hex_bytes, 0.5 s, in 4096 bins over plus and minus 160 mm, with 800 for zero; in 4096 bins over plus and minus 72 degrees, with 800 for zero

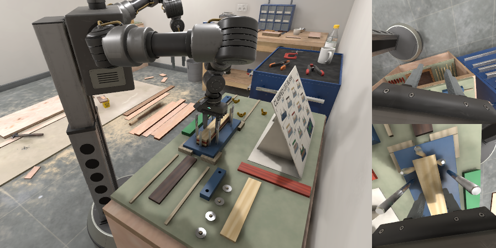R 96 511 761, 0 100 0, -84 0 54, 44. L -50 384 1224, 0 100 0, 88 0 47, 53. Base. Camera 600, -1 54 84, 100 2 0

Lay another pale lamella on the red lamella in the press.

7FE8007EA8038097FF792800800800800800800845800800800
